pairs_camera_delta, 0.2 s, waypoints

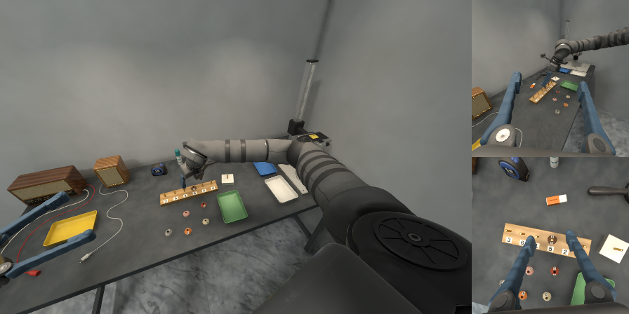R -199 105 754, -29 48 83, 76 -40 50, 68. L -378 138 391, 60 -45 66, 78 52 -35, 124. Camera 638, 0 -78 -63

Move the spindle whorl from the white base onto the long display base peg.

R: position x=+15 y=-24 z=-41 rotation rx=-0.2 ry=+0.1 rz=-0.1 grip=+21 | L: position x=+0 y=+0 z=+0
